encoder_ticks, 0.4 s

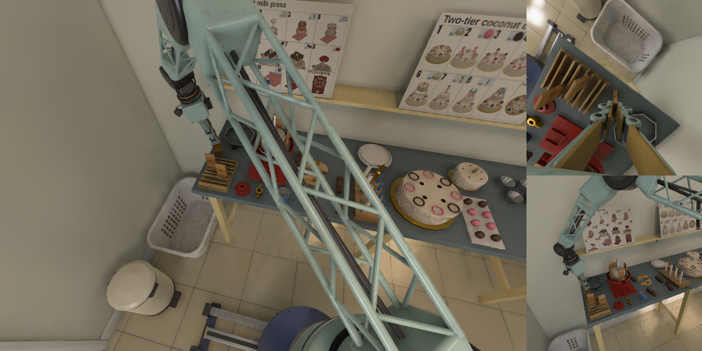R joints -45 60 74 -15 50 117, 733 619 106, 10 -18 -98, 88 48 0, 9. Torso joints 264. Base. Camera 51 227 844, 58 13 -81, 22 -97 0
1532,2734,2891,1881,2617,3376,9,264,0,0,2048

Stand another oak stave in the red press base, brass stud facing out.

1536,2706,2889,1884,2649,3285,0,264,0,0,2048
